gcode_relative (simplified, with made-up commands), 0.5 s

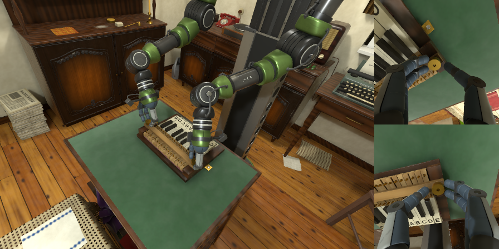R 500 -140 855, 0 1 -100, -13 -99 -1, 30, tips 0 -23 145, 12 23 147, -12 23 147. L 505 130 856, 1 0 -100, 66 75 1, 29, tips 0 23 145, 12 -23 146, -12 -23 146. Base. Camera 869 364 1397, -58 -47 -66, -70 71 11

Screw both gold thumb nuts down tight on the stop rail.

T1 G91 G1 X-3.6 Y-1.2 Z-0.6 A0.1 B0.0 C58.6 S29.1
T2 G91 G1 X-4.4 Y0.9 Z-0.2 A-0.2 B0.2 C58.6 S29.1
